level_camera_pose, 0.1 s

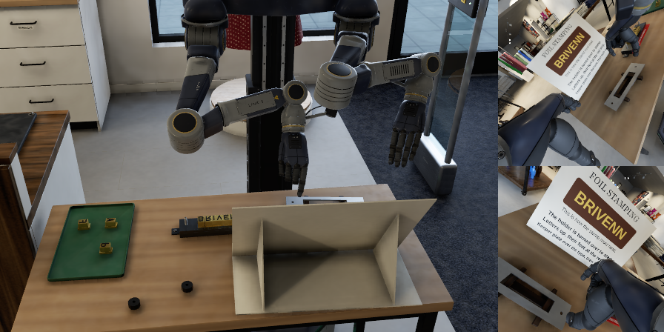R 128 826 1208, 0 100 0, 0 0 -100, 45, tips 15 6 124, 15 88 126, 6 44 74, -10 40 66, -21 39 59. L 402 766 1274, 0 100 -1, 42 1 91, 96, tips 15 12 123, 21 -106 124, 4 -106 125, -13 -107 122, -28 -104 102. Base. Camera 927, 0 54 84, 100 1 0
R532706552500600500500500400045t500500500i500500500m500500500r500500500l500500500 L600691569500600499542501591096t500500500i500500500m500500500r500500500l500500500 B500500500

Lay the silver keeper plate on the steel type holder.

R545709556500600500498500400044m500500499 L601691570500600500543500590096
